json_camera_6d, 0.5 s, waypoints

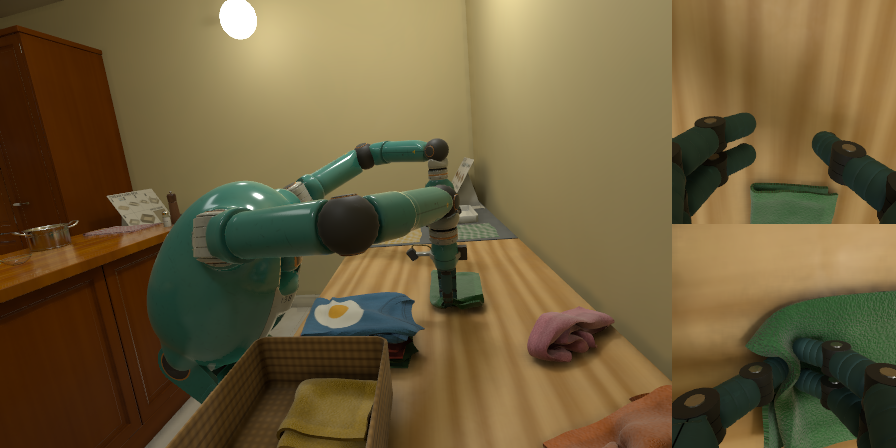R 258 174 831, 16 94 29, 27 -32 91, 1, tips 0 -4 145, 12 14 147, -12 13 147. L 333 4 1146, 12 98 18, 97 -7 -25, 37, tips 0 28 145, 12 -26 146, -12 -26 146. Base. Camera 1156, -12 -98 -18
{"right": {"position": [0.258, 0.174, 0.831], "rotation": [-0.951, 0.066, 0.301, 0.266, -0.320, 0.909], "gripper": 0.001, "thumb": [0.000, -0.004, 0.145], "index": [0.012, 0.014, 0.147], "middle": [-0.012, 0.013, 0.147]}, "left": {"position": [0.333, 0.004, 1.146], "rotation": [0.233, -0.208, 0.950, 0.965, -0.068, -0.252], "gripper": 0.037, "thumb": [0.000, 0.028, 0.145], "index": [0.012, -0.026, 0.146], "middle": [-0.012, -0.026, 0.146]}, "base": [0.000, 0.000, 0.000]}

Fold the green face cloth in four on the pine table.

{"right": {"position": [0.257, 0.129, 0.840], "rotation": [-0.948, 0.062, 0.313, 0.279, -0.317, 0.906], "gripper": 0.000, "thumb": [0.000, 0.011, 0.137], "index": [0.012, -0.001, 0.141], "middle": [-0.012, -0.001, 0.141]}, "left": {"position": [0.334, 0.004, 1.146], "rotation": [0.234, -0.208, 0.950, 0.966, -0.064, -0.252], "gripper": 0.037, "thumb": [0.000, 0.028, 0.145], "index": [0.012, -0.027, 0.146], "middle": [-0.012, -0.027, 0.146]}, "base": [0.000, 0.000, 0.000]}
